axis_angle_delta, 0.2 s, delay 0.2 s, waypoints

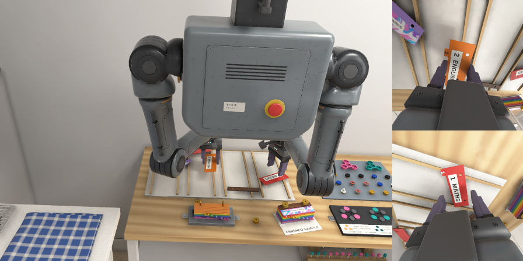R 370 -235 832, 2 1 -100, -89 -45 -3, 62. L 400 43 837, 0 -8 -100, -7 -99 8, 49. Base. Camera -809 143 1692, 86 -2 -51, 0 -100 5

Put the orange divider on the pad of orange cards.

right position: 0.0 0.0 0.0; rotation: 0.09 0.39 -0.92 0.2
left position: -10.3 0.4 1.3; rotation: 0.05 0.13 0.99 37.5; gripper: 4.3
base: 0.0 0.0 0.0
